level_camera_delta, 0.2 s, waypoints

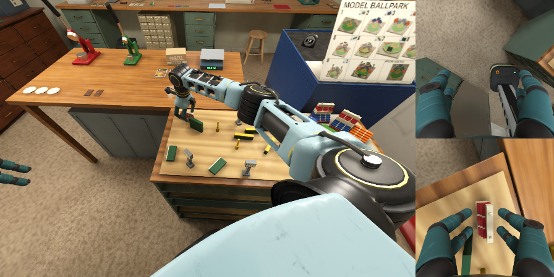R -106 528 556, -4 99 15, 43 -12 89, 43, tips 18 -29 131, 19 30 131, -19 30 131, -19 -30 131. L -479 332 112, 0 100 0, 85 0 53, 112, tips 19 66 131, 19 -66 131, -19 -66 131, -19 66 131. Base. Head -32 53. Camera 580, 0 80 60, 100 0 0

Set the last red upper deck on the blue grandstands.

R500520500500499500491t500505500i500495500m500495500r500505500 L500500500500500500500 B500500500 E500500
